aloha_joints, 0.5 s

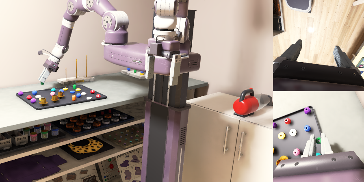R joints 85 57 30 69 71 33 44, 218 -648 78, 53 -12 -84, -23 -97 0, 19. L joints 34 13 10 121 0 36 -34, 325 364 308, 0 0 -100, 0 100 0, 94. Torso joints 870. Base. Camera 1077 1025 534, -67 -69 -26, -72 69 5
[0.589, 0.225, 0.183, 2.104, 0.000, 0.631, -0.589, 1.00, 1.479, 0.997, 0.531, 1.207, 1.241, 0.575, 0.762, 0.20, 0.870, 0.000, 0.000, 0.000]

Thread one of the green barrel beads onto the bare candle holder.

[0.590, 0.225, 0.183, 2.104, 0.001, 0.631, -0.590, 1.00, 1.627, 0.845, 0.577, 1.308, 1.376, 0.500, 0.818, 0.12, 0.870, 0.000, 0.000, 0.001]
